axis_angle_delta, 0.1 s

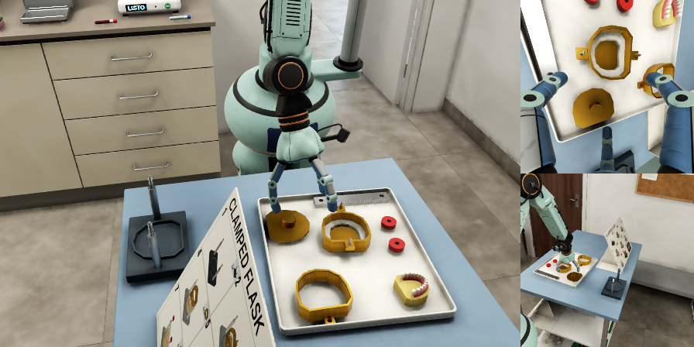R 453 -74 83, 41 13 -90, 73 -64 24, 124, tips 0 -70 147, 60 35 147, -60 35 147. Base. Camera 1155 -324 693, -79 17 -59, 21 98 -1

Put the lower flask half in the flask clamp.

position: 1.2 1.5 0.9; rotation: 0.61 0.70 -0.37 8.1; gripper: 12.4; thumb: 0.0 0.0 0.0; index: 0.0 0.0 0.0; middle: 0.0 0.1 0.0
base: 0.0 0.0 0.0
